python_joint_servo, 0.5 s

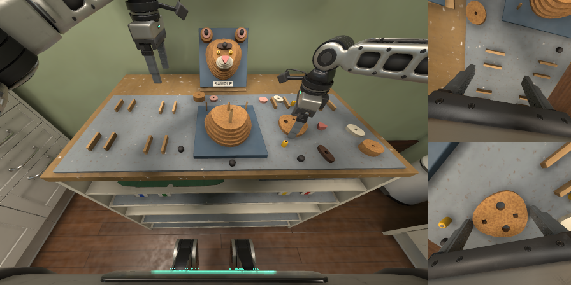R joints 104 50 -110 94 98 -81 -24, 476 -267 25, 0 -1 -100, 91 -41 0, 110. L joints 99 22 -79 58 90 -107 -52, 560 160 160, 0 0 -100, -100 0 0, 90. Torso joints 343. Base. Head 0 50. Camera 117 0 351, 64 0 -77, 0 -100 0
right.servo_j([1.815, 0.877, -1.920, 1.638, 1.715, -1.410, -0.424])
right.gripper.move(0.110)
left.servo_j([1.731, 0.376, -1.374, 1.019, 1.568, -1.866, -0.914])
left.gripper.move(0.090)
torso.move(0.343)
base.move(0.000, 0.000, 0.000)
head.move(0.001, 0.872)

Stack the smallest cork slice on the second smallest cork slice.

right.servo_j([1.816, 0.878, -1.916, 1.639, 1.714, -1.413, -0.430])
right.gripper.move(0.089)
